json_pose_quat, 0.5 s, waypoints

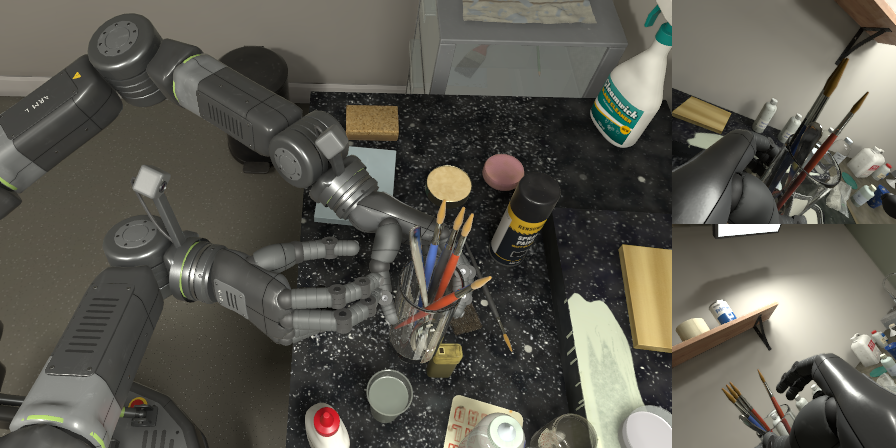R 588 62 409, 96 28 -9, 29 -89 35, 45, tips 15 17 124, 24 77 125, 6 77 125, -10 40 66, -21 39 59. L 664 55 326, 10 -92 -37, -99 -10 0, 55, tips 15 -11 124, 21 -81 125, 4 -82 126, -13 -81 121, -28 -77 109. Camera 560 -191 893, 2 53 -85, 100 -2 1
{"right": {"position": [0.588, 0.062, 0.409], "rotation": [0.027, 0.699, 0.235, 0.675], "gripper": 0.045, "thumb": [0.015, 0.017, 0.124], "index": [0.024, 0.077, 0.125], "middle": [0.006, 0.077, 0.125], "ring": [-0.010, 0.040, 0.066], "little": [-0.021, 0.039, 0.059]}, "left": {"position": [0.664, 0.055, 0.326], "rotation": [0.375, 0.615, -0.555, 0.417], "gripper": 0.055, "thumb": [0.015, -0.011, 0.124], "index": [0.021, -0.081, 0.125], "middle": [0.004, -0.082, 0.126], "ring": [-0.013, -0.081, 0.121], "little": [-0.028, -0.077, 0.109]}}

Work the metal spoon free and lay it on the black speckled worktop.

{"right": {"position": [0.628, 0.085, 0.409], "rotation": [0.016, 0.706, 0.220, 0.672], "gripper": 0.028, "thumb": [0.015, 0.025, 0.124], "index": [0.024, 0.067, 0.125], "middle": [0.006, 0.067, 0.125]}, "left": {"position": [0.665, 0.056, 0.327], "gripper": 0.041, "thumb": [0.017, -0.048, 0.115], "index": [0.021, -0.059, 0.121], "middle": [0.004, -0.070, 0.123], "ring": [-0.012, -0.076, 0.121]}}
